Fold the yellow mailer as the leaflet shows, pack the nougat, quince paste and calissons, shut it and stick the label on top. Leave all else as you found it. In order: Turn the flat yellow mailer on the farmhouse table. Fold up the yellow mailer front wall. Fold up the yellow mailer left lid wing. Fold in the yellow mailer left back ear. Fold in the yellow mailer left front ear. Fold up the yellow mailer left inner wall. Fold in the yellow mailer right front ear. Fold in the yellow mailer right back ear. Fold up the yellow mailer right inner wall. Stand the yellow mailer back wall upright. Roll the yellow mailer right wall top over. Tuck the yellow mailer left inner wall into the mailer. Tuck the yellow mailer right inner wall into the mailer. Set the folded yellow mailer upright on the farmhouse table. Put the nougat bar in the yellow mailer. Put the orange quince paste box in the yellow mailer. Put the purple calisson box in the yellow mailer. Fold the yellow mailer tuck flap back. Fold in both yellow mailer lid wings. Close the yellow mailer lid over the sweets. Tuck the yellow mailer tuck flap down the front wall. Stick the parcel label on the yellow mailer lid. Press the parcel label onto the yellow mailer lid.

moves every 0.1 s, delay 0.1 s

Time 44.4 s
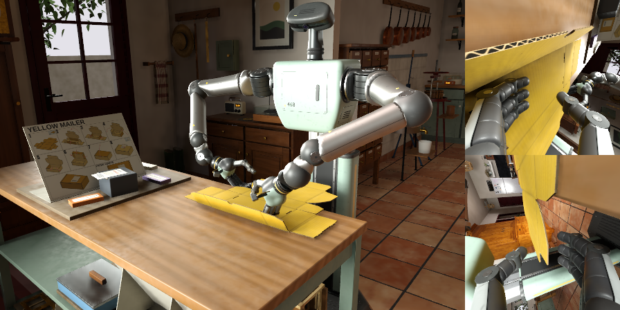C514 R513617628584531456473595514050t500465645i523533647m500533647r477533647e457532711 L518612543456563565466422552045t500533644i523470647m500470647r477470647e619531504

R525500495500504500500 L502511501t500496501i500504500m500505500r500504500
R532500490500504501500 L502512502501500501500i500504500m500505500r500504500
R529499484 Lt500496500i500502500
R520491485502501499500 Lt500499500i500499501
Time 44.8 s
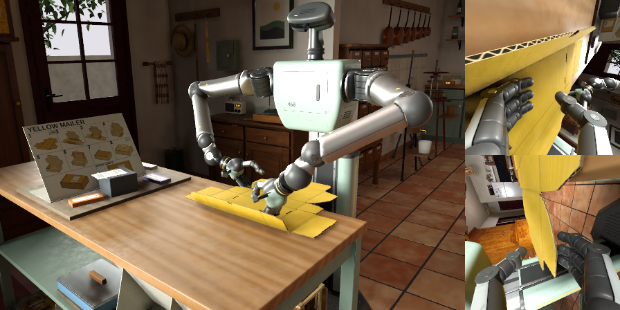C514 R524617624582531452473595516050t500465645i523533647m500533647r477533647e457533710 L519613542456563564466422553034t500530645i523477646m500478646r477479645e619531504

R508481492504501498500 Lt500495499i500501500m500499500r500499501
R501472496507502498500 Lt500492498i500501500m500501500r500500501
R498467496510503497500 L500507505t500497500i500496501m500495501r500495502
R496465492513503495500 Li500494502r500493502
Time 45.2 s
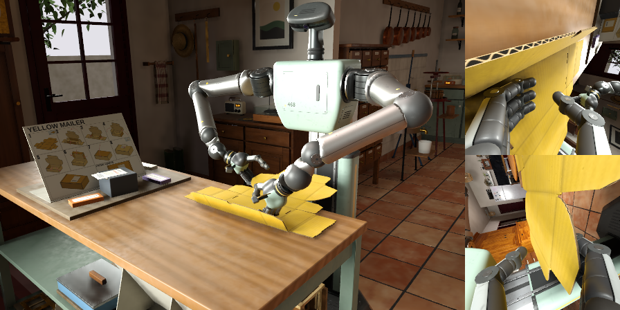C514 R527608620582533453477594525050t500465645i523534647m500534647r477533647e457532711 L518614542456563564466422553025t500525644i523481645m500482645r477482645e619531504

R493464487515503494500 Lt500502501i500493502m500492502r500491502
R489464483516504494500i500496499m500499500 Li500492502m500491502r500490502
R486464480517504494500i500494499 Lm500491502r500489502
R484468478517504495500i500493499 Li500492501m500490502r500488502
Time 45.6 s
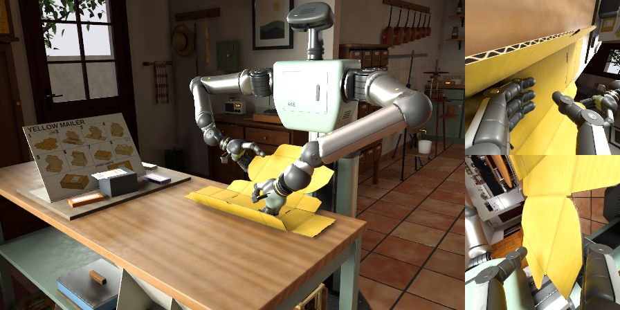C514 R522593614582536456487587547050t500465645i523538647m500533647r477533647e459528715 L518613542456563564466422553028t500525645i523479646m500480646r477481646e619531504

R483471475517505495500i500492499 Lm500490502r500488502
R480475472518506495500i500492499 Li500493501r500488502
R477479469518505495500i500492499e488493472 Li500493501m500490501r500488502
R476483467517505495500i500492499e486493468 Lr500488501
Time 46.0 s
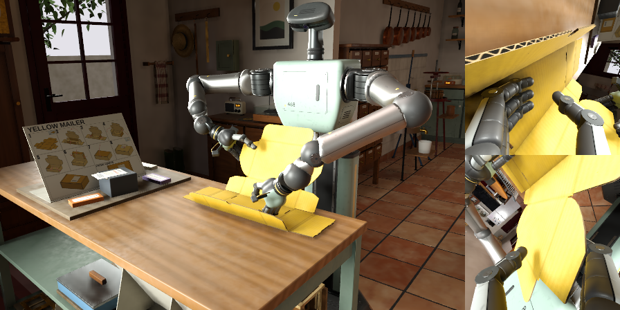C514 R514581604582540460499572569050t500465645i523535647m500533647r477533647e456526709 L518613542456563564466422553030t500525645i523477647m500477647r477479647e619531505

R475487466517506495500e487494467 Lr500488501
R474493466517506496500i500493499e489495464 Lr500488501
R473497466517506496500 Lm500491501r500488501
R474502467517508496500 Lr500488501
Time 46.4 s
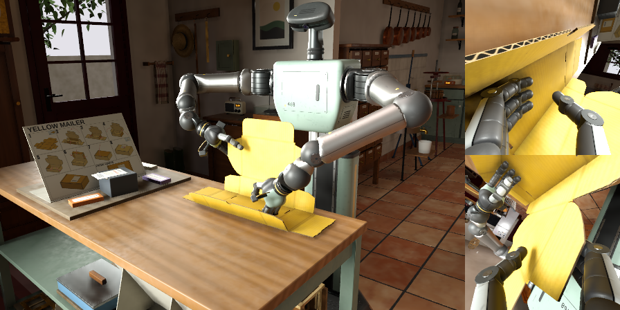C514 R502577589583543464510552585050t500465645i523531647m500533647r477533647e449523694 L518613543456563564466422553031t500525645i523476647m500477647r477477646e619531505

R476506470516509496500i500496499 Lm500491501
R478509475515510496500 Li500495501r500487501
R481510480514511496500i500498499
R494504495504506498500 Lr500487502
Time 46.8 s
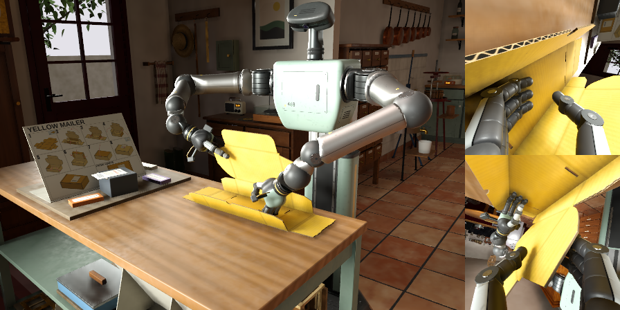C514 R491579577581545463526528592050t500465645i523530646m500533647r477533647e446523681 L518613543456562564466422553031t500525645i523476647m500477647r477477646e619531504

R514495516491496503500i500499499
R526490529483489506500i500501500 Lr500486502
R530490533480487507500
R531496535479489507500i500502501 Li500496501
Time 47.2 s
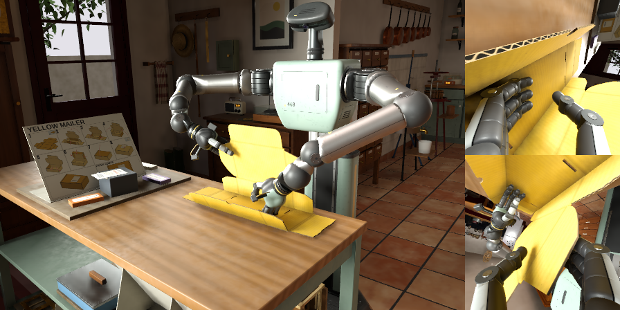C514 R498577585582544463518542589050t500465645i523530646m500533647r477533647e447524687 L518613543456563564466422553032t500525645i523475647m500476647r477477647e619531504

R532502538479491506500
R531509540480492505500i500501500 L503499502
R529515539480493505500i500501500 L504483502i500497501
R521519538482494505500 L502473500503496497500i500500499m500494501
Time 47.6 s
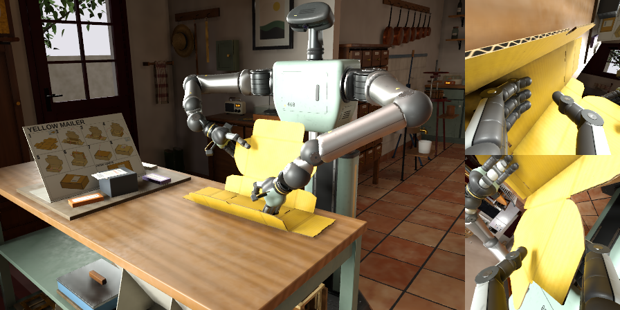C514 R511580601582541461501568573050t500465645i523532646m500533647r477533647e453525703 L518612543456563565466422552037t500525645i523473648m500471647r477470648e619531504

R512523541485496504500 L501473497505491492500i500503499m500504500r500504499
R496525531493501502500 L500482495507485487500i500503499m500507499r500510499
R479525513503508500500 L499489493508481483500m500507499r500510499e501493500
R469525499510513498500 L499493491510479480500i500502500r500507499
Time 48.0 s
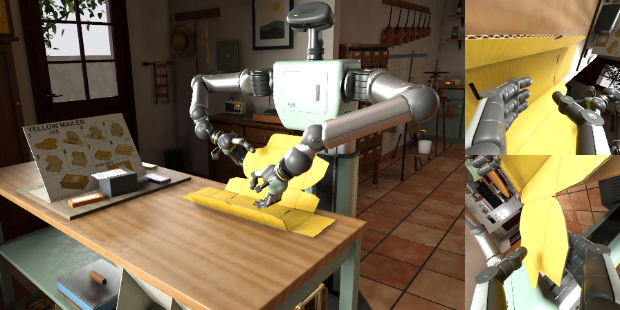C514 R513590615581538455497579561050t500465645i523533646m500533647r477533647e461526717 L518602541455565562446425539035t500525645i523475647m500473647r477471647e623527504

R465525493514516497500 L498494491510478480500
R464525492515517496500 L499494492509478480500
R464524492515517497500 L499493492509478480500m500501500
R474517494511512498500 L499493492509478480500
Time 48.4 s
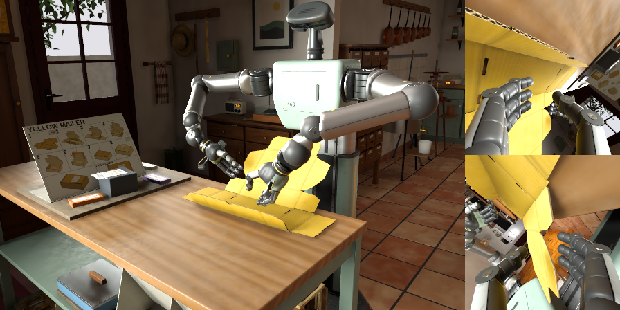C514 R497602612571544445518565574050t500465645i523533646m500533647r477533647e461526718 L517600537456571556417444506033t500525645i523476647m500475647r477476647e622525504

R489507497505506499500 L499494491510478479500
L499494492510478479500
L498494492509479480500
L499494492509479480500
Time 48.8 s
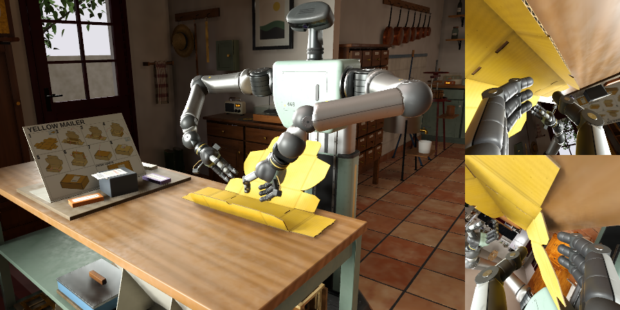C514 R491605611567547442525559577050t500465645i523533646m500533647r477533647e460527716 L516597533462577552408474470032t500525645i523476647m500476647r477476647e618524504

L499493491509478480500
L498493491509477479500
L498494491510478480500
L494499490508481483500
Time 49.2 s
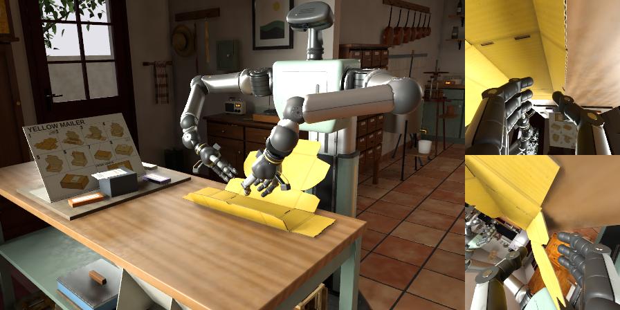C514 R492605611567547442525559577050t500465645i523533646m500533647r477533647e460527717 L515595529469581550421508439032t500525645i523476647m500476647r477476647e612522504

L488507486506486486500
L484516490504491491500
L484524499
L486528508
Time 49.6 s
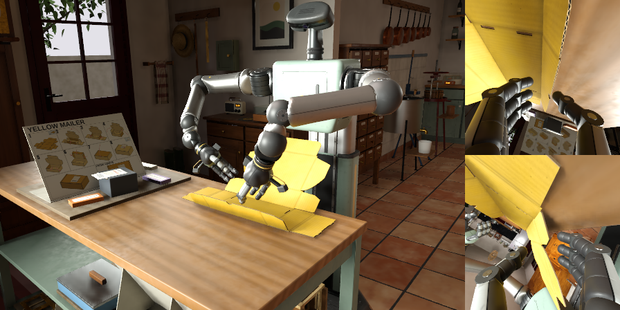C514 R491605611567547442525559577050t500465645i523533646m500533647r477533647e460527717 L509600524474582551437526427032t500525645i523476647m500476647r477476647e600522507

L490528514
L495519512
L499508506
hold
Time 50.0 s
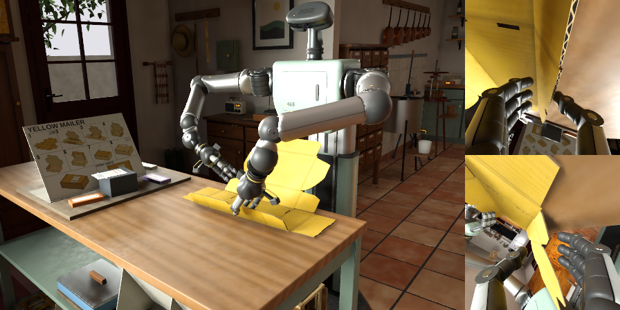C514 R491605611567547442525559577050t500465645i523533646m500533647r477533647e460527717 L505609529474582551437526427032t500525645i523476647m500476647r477476647e595529509

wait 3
L502500499
L503500499
hold
hold
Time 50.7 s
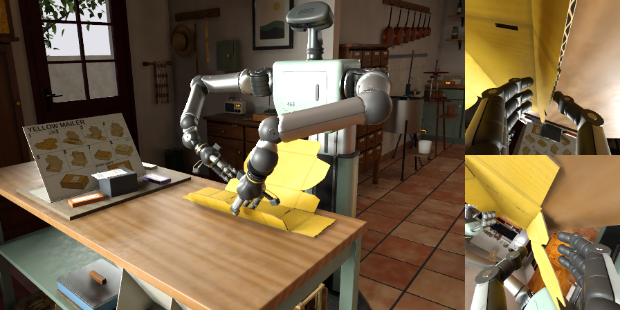C514 R491605611567547442525559577050t500465645i523533646m500533647r477533647e460527717 L505610529474582551437525427032t500525645i523476647m500476647r477476647e595529509

Lm500501500
Lt500496500i500504500m500504500r500504500
Lt500495500i500505500m500505500r500505500
Li500505500m500505500r500505500
Lt500495500i500505500m500505500r500505500
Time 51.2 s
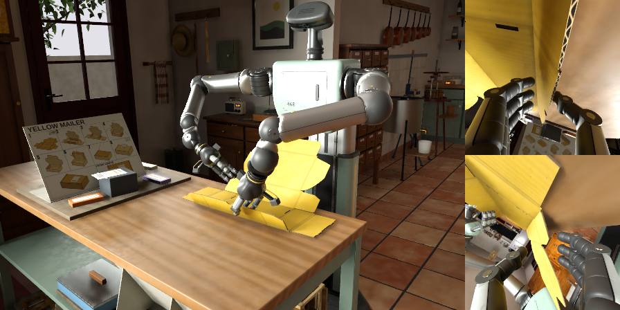C514 R491605611567547442525559577050t500465645i523533646m500533647r477533647e460527717 L505610529474582551437525427025t500522645i523480647m500480647r477479647e595529508

Lt500495500i500505500m500505500r500505500
Lt500495500i500505500m500505500r500505500
Lt500495500i500505500m500505500r500505500
Lt500495500i500505500m500506500r500505500
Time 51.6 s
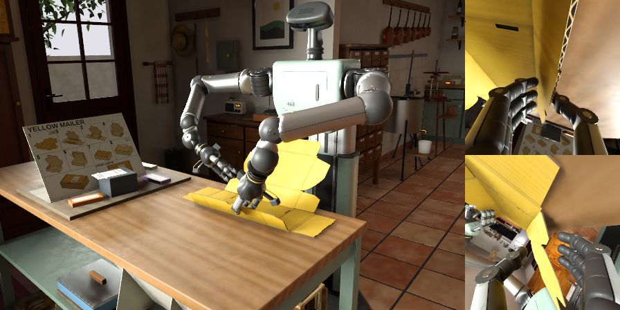C514 R491605611567547442525559577050t500465645i523533646m500533647r477533647e460527717 L505610529474582551437525427015t500517645i523485647m500485647r477485647e595529508

Lt500495500i500505500m500506500r500505500
Lt500495500i500505500m500506500r500505500
Lt500499500i500501500m500506500r500505500
Lt500501500m500505500r500505500
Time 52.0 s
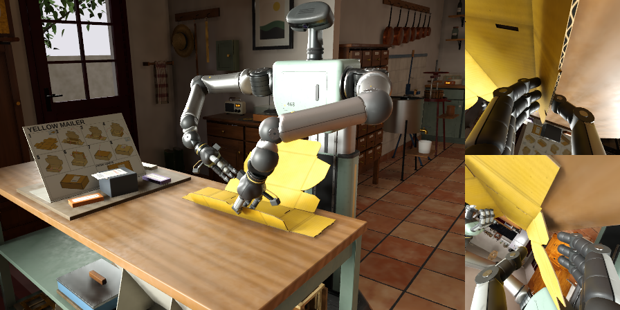C514 R491605611567547442525559577050t500465645i523533646m500533647r477533647e460527717 L505610529474582551437525427004t500513645i523489647m500491647r477490647e595529508

Lt500499500i500502499m500501500r500503500
Lt500489495i500507497m500504497r500504498
L501499500t500480491i500512496m500508496r500507496
Lt500475487i500515494m500512494r500510495
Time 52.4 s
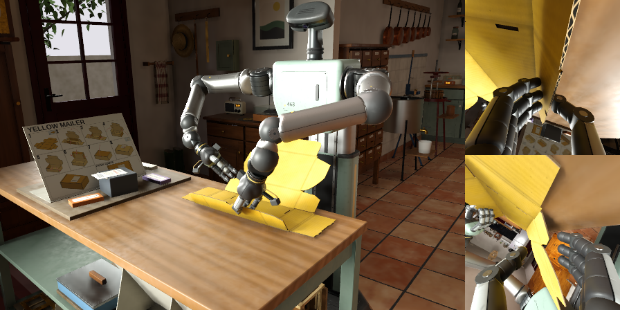C514 R491605611567547442525559577050t500465645i523533646m500533647r477533647e460527717 L505610529474582551437525427001t500512645i523489647m500494646r477495646e595529508

L501500500t500478488
L501502500i500515494m500514494
hold
L502502500t500480489
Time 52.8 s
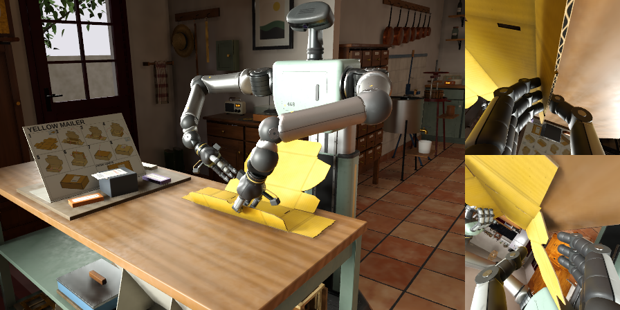C514 R492605611567547442525559577050t500465645i523533646m500533647r477533647e460527717 L505610529474582551437526427000t500510644i523490647m500494646r477497644e595529509

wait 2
R504503495494494506500
R508507489488490510500
R515506483489492508500
R519502480495496505500e489504480
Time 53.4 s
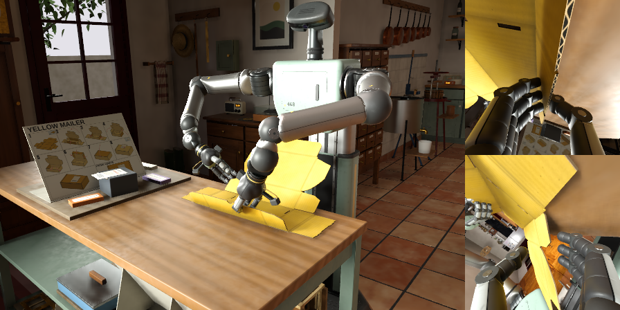C514 R493606609568547444514567573050t500465645i523533646m500533647r477533647e458528714 L505610529474582551437526427000t500510644i523490647m500494646r477498644e594529509

R509493480505501502500e491498482 Le498498499
R494487480513507499500
R488489481518510498500
R489491481519510500500
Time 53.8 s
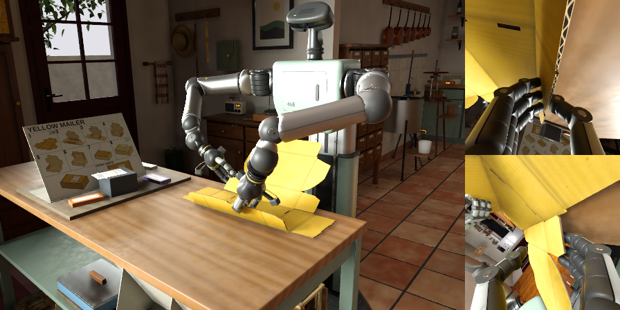C514 R495605600566552446513564576050t500465645i523533646m500533647r477533647e455528707 L505610529474582551437526427000t500510644i523490647m500494646r477498644e594528509

R494492482513505506500
R499492483507499512500
R506491483503493516500
R513489483500488519500
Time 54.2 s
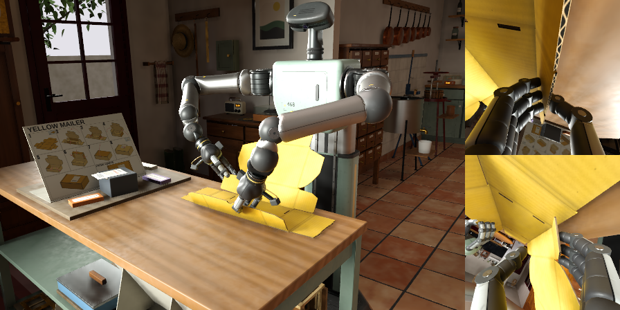C514 R492602593558566453516548586051t500465645i523533646m500534647r477534647e451526698 L505610529474582551437526427000t500510644i523490647m500494646r477498644e595528508

R521488485497485519500r500498500
R528488486496483517500r500497500e492487461
R535493489497484515500r500496500e493488457
R539499490497485513500e495491454 L501502501
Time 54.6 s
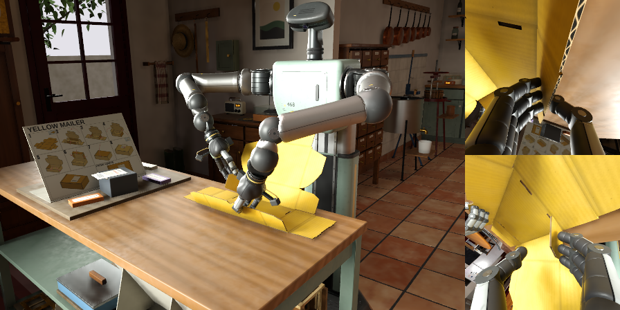C514 R499598586547580462485550586050t500465645i523533646m500533647r477536647e447521684 L505610529474582551437526427000t500510644i523490647m500494646r477497645e595528508

R542505492497487511500r500495500e499494451 Lr500509495
R538505494498490509500r500495500e501498455
R514492502500496504500e500493486 Li500511496
R487477509502503500500r500495499
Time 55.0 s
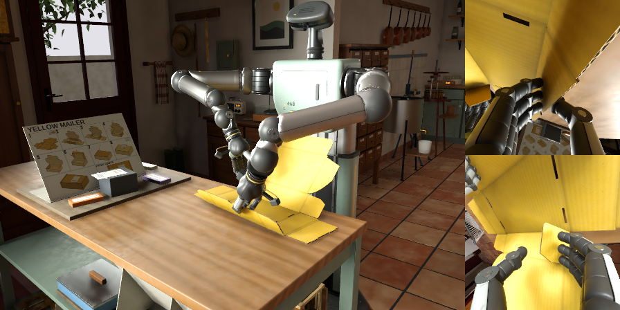C514 R515599582539586468460547579050t500465645i523533646m500533647r477534647e445518664 L505610528474582551436526427000t500510644i523493646m500494646r477496645e594528509

R473479505505511496500
R468490497508518493500r500498499
R466496490510522492500r500502500
R467498488510522492500 Li500509496r500510495
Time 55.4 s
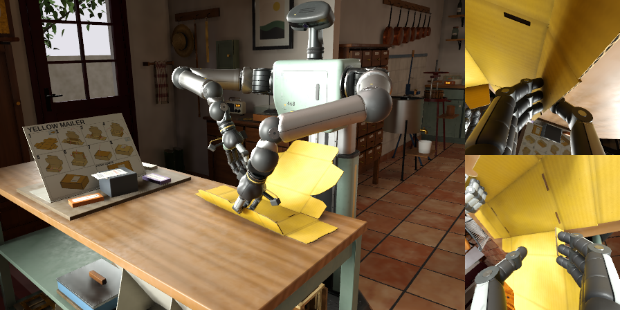C514 R506592583539587468475543587050t500465645i523533646m500533647r477530646e446514671 L505610529475582551436525427000t500511644i523493646m500494646r477496645e594528509

R468498488510522493500
R468498489511523493500
R467498488511523492500
R467498488510523492500
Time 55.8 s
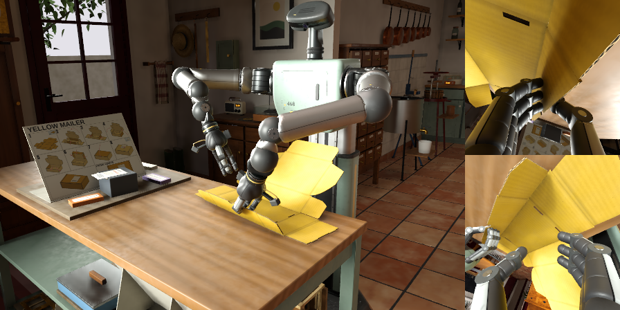C514 R491591578539587469511529595050t500465645i523533646m500533647r477532646e446515673 L505610528475582551437526427000t500511644i523493646m500494646r477496645e594528509

R468499489510522493500
R467499489510522493500r500501500e500498491
R467501490510521493500e501498488
R468505491508518494500e500502489
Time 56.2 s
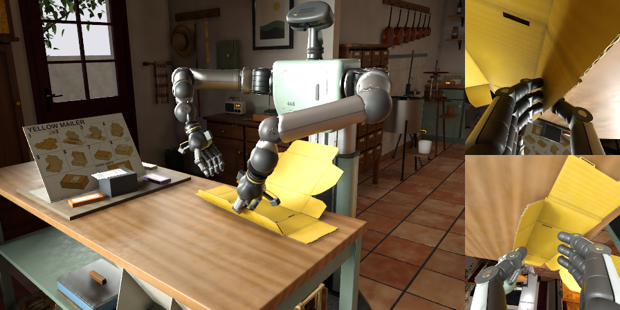C514 R476591574539586468546511588050t500465645i523533646m500533647r477532646e446515670 L505610528475582551436525427000t500511644i523493646m500494646r477496645e594528509

R468515496506513496500e500505490
R470525501503507499500 Li500508497
R483530499501503500500
R498531496
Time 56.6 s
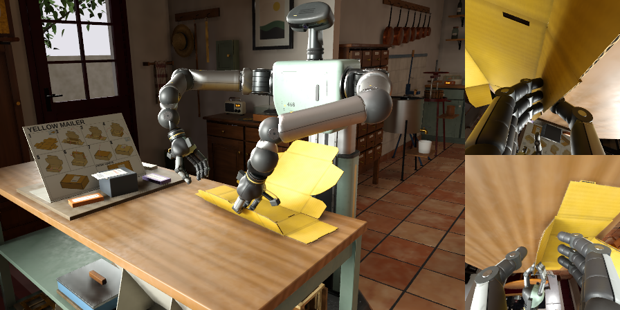C514 R461597572539586468563500578050t500465645i523533646m500533647r477533646e445517667 L505610528475582551436525427000t500511644i523493646m500494646r477496645e594528509

R514529492
R522525489
R517515492
hold
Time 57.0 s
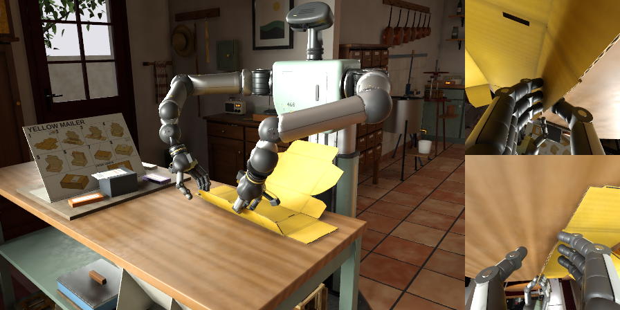C514 R465610568539587469564499577050t500465645i523533646m500533647r477533646e446523662 L505610528475582551436525427000t500511644i523493646m500494646r477496645e595528508

R503499499 Lr500511494
Ri500501501
R505499500499501500500
R513498506499506500500
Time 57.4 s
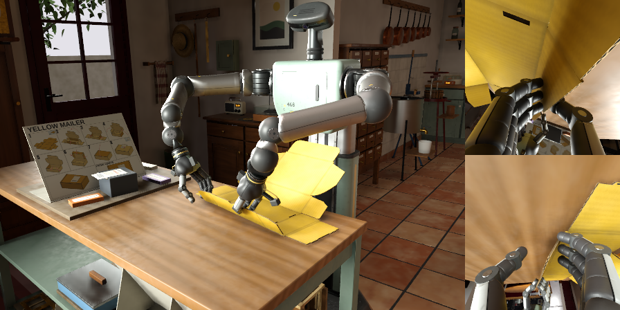C514 R465612568539587469564499577050t500465645i523532646m500533647r477533646e446524661 L505610528475582551437526427000t500511644i523493646m500494646r477496644e595528508

R523497513499511500500
R528496517500513499500i500502501 Lt500478488i500507498m500513494
R529494516500514498500
R529488513501514497500 Li500504499r500513493
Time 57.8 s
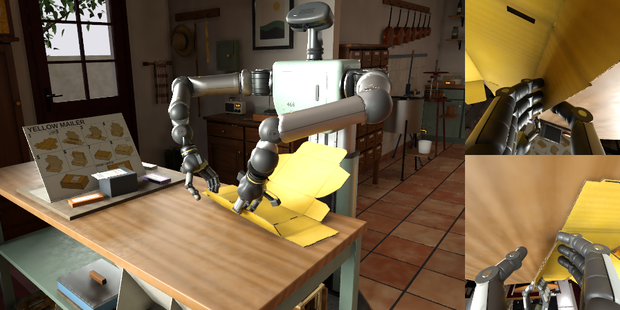C514 R473611573534587465573499568050t500465645i523532646m500533647r477533646e445525670 L506610528475582551436526427000t500511645i523494645m500495646r477495645e595528508

R528483511504513495500e500494508
R530481504505513494500i500499500
R532483497505513495500
R532487489505512495500
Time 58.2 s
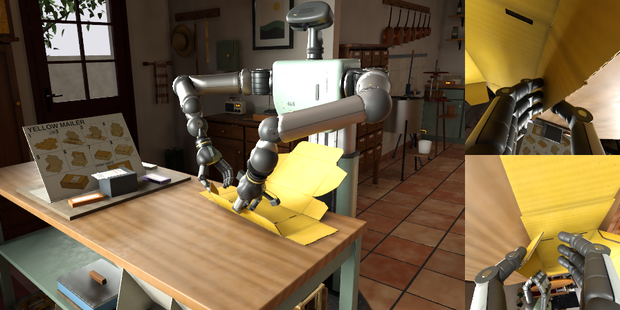C514 R485605576532587462585491552051t500464645i523534647m500533647r477533646e446524674 L505610529475582551436526427000t500511645i523493646m500495646r477496644e594528509

R529490481504512494500
R524496474504511495500
R519497473503509496500t500502500
R508481486e502490484 Le500502500
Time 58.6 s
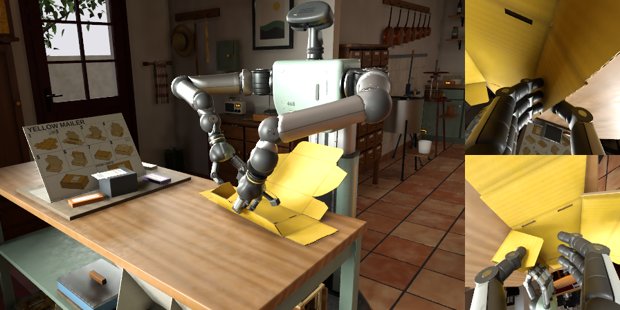C514 R496601570532587462591482536051t500464645i523533647m500533647r477533646e446524663 L505610529475582551436525427000t500511645i523493646m500495646r477496644e594528509

R497464502499499501500
R493468511496490504500
R494483513494482507500
R494493513493478509500
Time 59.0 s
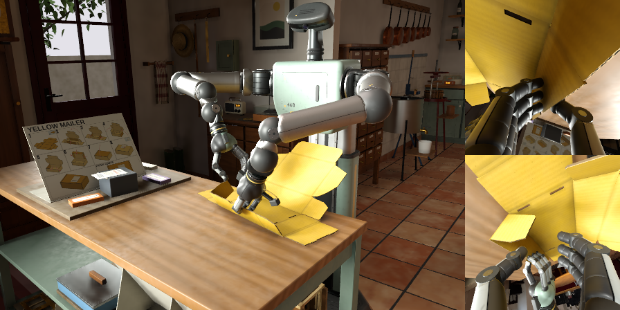C514 R498590566532586461591482537049t500466645i523533647m500533647r477533646e446519662 L505610528475582551436525427000t500511645i523493646m500495646r477496644e594528508

R494497513492477510500t500499500
R494497512492476510500
R495497512492476510500
R495497513491476510500e500495513
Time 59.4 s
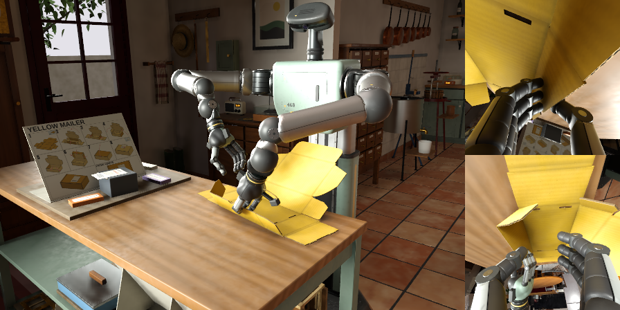C514 R495588572532587463575501566050t500466645i523533647m500533647r477533646e445517668 L505610529475582551436525427000t500511645i523493646m500495646r477496644e594528508

R495497513492477509500e499494514
R495497512492477510500
R495497513492476510500
R495497512492476510500
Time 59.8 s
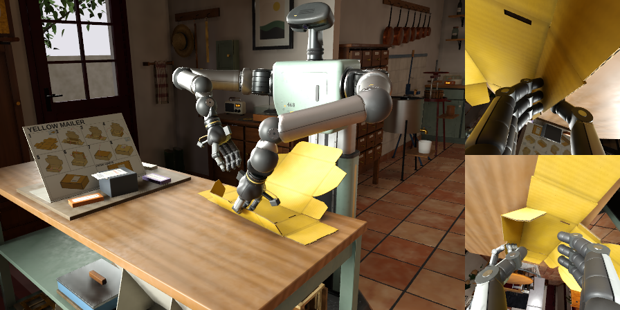C514 R492587577532587463545520587050t500465645i523533647m500533647r477533646e446515674 L505610529475582551436525427000t500511645i523493646m500495646r477496644e594528508

R494497513491476510500
R495497513491476510500
R495497513492477510500
R495497512492477510500
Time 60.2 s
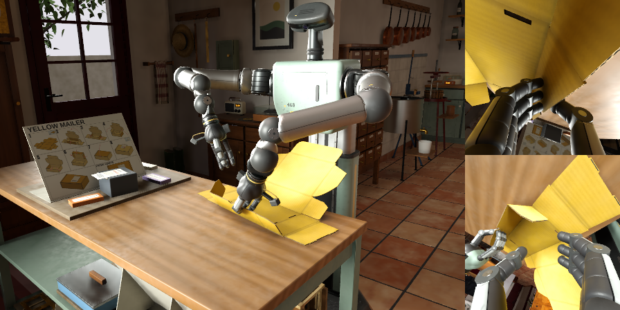C514 R490586583531588464507536593050t500465645i523533647m500533647r477533646e446515680 L505610529475582551436525427000t500511645i523493646m500495646r477496644e594528508

R495497512492476509500
R495497512492476509500e501497513
R494498513492477510500e502496513
R492503515493481509500
